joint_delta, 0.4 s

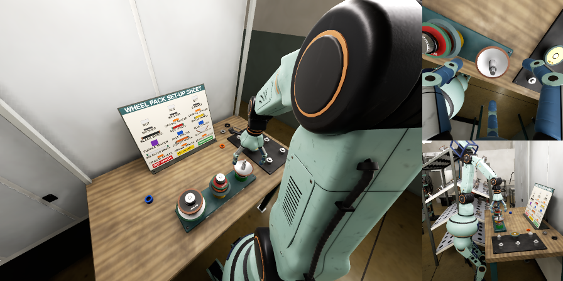R joints 39 1 125 7 48 53, 274 -214 1040, 2 0 -100, -10 -99 -1, 116, tips 0 -66 147, 57 33 147, -57 33 147. Torso joints 281. Base. Head -36 44. Camera 38 161 1536, 58 -43 -69, -59 -80 0

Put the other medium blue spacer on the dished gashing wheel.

R471479496493522536479t500513500i490494500m511494500 B500500500
